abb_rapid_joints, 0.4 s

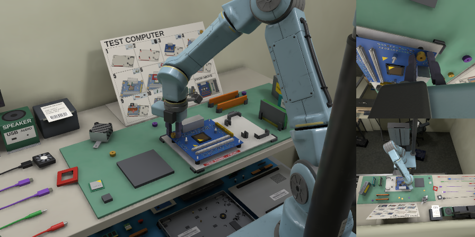R joints 20 33 41 114 -44 52 -89, 505 87 51, 0 0 -100, 91 41 0, 22. Torso joints 463. Base. Camera -257 564 625, 73 -46 -50, -55 -84 -2
MoveAbsJ [19.5,32.8,41.1,113.8,-44.2,52.0,-88.6], vmax, fine, tool0;
g_MoveTo 21.9;
Set_torso [463.5];
Set_base [0.0,0.0,0.0];

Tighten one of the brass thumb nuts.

MoveAbsJ [22.1,34.3,44.8,113.1,-47.7,53.8,-104.8], vmax, fine, tool0;
g_MoveTo 10.9;
